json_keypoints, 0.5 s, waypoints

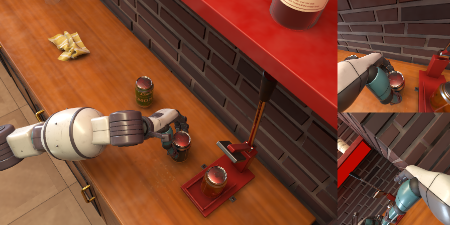R 655 -231 256, 62 78 -10, 79 -61 6, 119, tips 21 -14 152, 30 130 154, 6 130 155. L 915 108 92, 26 -37 -89, -82 -57 0, 65, tips 21 -12 153, 30 -99 154, 5 -97 155. Camera 554 -223 954, 38 42 -82, 79 -61 6
{"right": {"points": [581.2, -324.6, 268.0, 600.6, -188.3, 251.8, 710.0, -273.8, 259.5], "thumb": [21.3, -13.5, 151.9], "index": [30.0, 129.6, 153.6], "middle": [5.7, 130.2, 154.5]}, "left": {"points": [884.4, 153.0, 198.8, 880.3, 83.7, 92.0, 950.2, 132.7, 91.7], "thumb": [21.0, -12.2, 153.3], "index": [30.0, -98.6, 154.5], "middle": [5.2, -97.4, 154.9]}}

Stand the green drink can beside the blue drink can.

{"right": {"points": [580.9, -324.4, 268.3, 600.3, -188.1, 252.1, 709.7, -273.6, 259.9]}, "left": {"points": [872.2, 198.7, 258.4, 854.4, 119.5, 151.4, 951.6, 190.5, 150.4], "thumb": [20.9, 3.3, 153.4], "index": [30.0, -117.0, 154.5], "middle": [6.0, -118.0, 155.0]}}
